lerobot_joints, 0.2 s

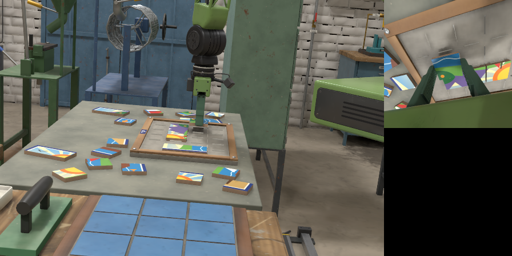R joints 0 55 118 1 7 130, 755 -1 27, 0 0 -100, -75 66 0, 54. Torso joints 816. Base. Camera -442 1034 391, 74 -63 -24, -63 -77 8
{"j1.pos": 0.2, "j2.pos": 55.2, "j3.pos": 117.7, "j4.pos": 1.4, "j5.pos": 7.3, "j6.pos": 129.7, "grip.pos": 52, "t1.pos": 815.7, "forward.pos": 0.0, "left.pos": 0.0, "turn_left.pos": 0.0}

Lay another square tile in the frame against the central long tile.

{"j1.pos": 0.1, "j2.pos": 56.0, "j3.pos": 117.4, "j4.pos": 1.6, "j5.pos": 6.8, "j6.pos": 129.6, "grip.pos": 42, "t1.pos": 815.6, "forward.pos": 0.1, "left.pos": 0.1, "turn_left.pos": 0.0}
